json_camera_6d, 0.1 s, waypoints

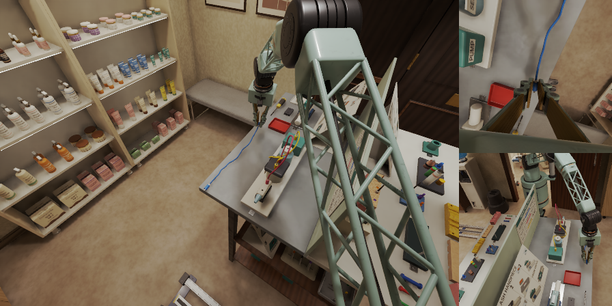R 167 -172 1130, 5 57 82, -93 -27 24, 13. Base. Camera 808, 0 -67 -74
{"arm": {"position": [0.167, -0.172, 1.130], "rotation": [-0.363, 0.779, -0.512, -0.931, -0.273, 0.245], "gripper": 0.013}, "base": [0.000, 0.000, 0.000]}

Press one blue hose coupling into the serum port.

{"arm": {"position": [0.170, -0.173, 1.111], "rotation": [-0.225, 0.767, -0.601, -0.974, -0.167, 0.150], "gripper": 0.000}, "base": [0.000, 0.000, 0.000]}
